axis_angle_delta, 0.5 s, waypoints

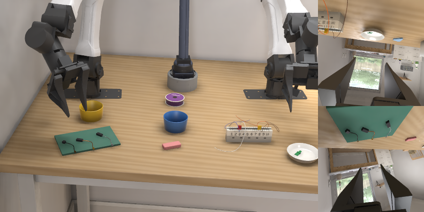R 369 -313 109, 66 46 -60, -53 85 7, 48. L 356 299 108, 86 -14 -48, 19 98 5, 75. Camera 1589 -167 775, -88 5 -47, 4 100 3

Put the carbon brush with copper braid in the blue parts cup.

right position: 2.4 4.0 -5.9; rotation: -0.52 0.76 -0.39 27.0; gripper: 2.0
